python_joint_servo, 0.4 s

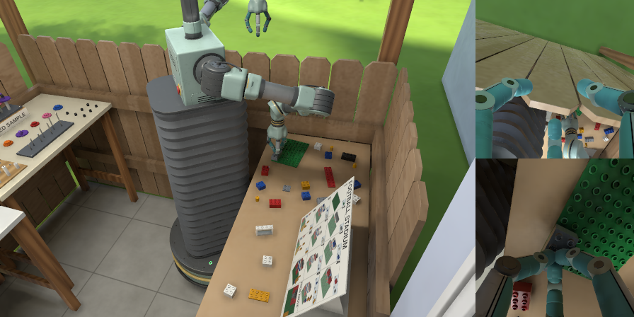R joints 77 25 -125 120 -144 75 -46, 327 -110 46, 0 0 -100, 66 -75 0, 1, tips 0 -8 146, 7 4 146, -8 5 145. L joints 110 54 -76 116 -123 146 20, 383 271 479, 0 0 -100, 99 17 0, 59, tips 0 38 147, 33 -19 147, -33 -19 147. Torso joints 484. Base. Camera -189 -1223 1014, 21 74 -64, 95 -32 -5
right.servo_j([1.349, 0.442, -2.174, 2.102, -2.521, 1.308, -0.797])
right.gripper.move(0.001)
right.move_thumb(0.000, -0.008, 0.146)
right.move_index(0.007, 0.004, 0.146)
right.move_middle(-0.008, 0.005, 0.145)
left.servo_j([1.928, 0.943, -1.318, 2.028, -2.139, 2.542, 0.354])
left.gripper.move(0.059)
left.move_thumb(0.000, 0.038, 0.147)
left.move_index(0.033, -0.019, 0.147)
left.move_middle(-0.033, -0.019, 0.147)
torso.move(0.484)
base.move(0.000, 0.000, 0.000)

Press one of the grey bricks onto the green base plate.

right.servo_j([1.323, 0.438, -2.181, 2.066, -2.532, 1.290, -0.803])
right.gripper.move(0.004)
right.move_thumb(0.000, -0.011, 0.147)
right.move_index(0.008, 0.005, 0.147)
right.move_middle(-0.008, 0.005, 0.147)
left.servo_j([1.927, 0.939, -1.322, 2.020, -2.142, 2.541, 0.349])
left.gripper.move(0.060)
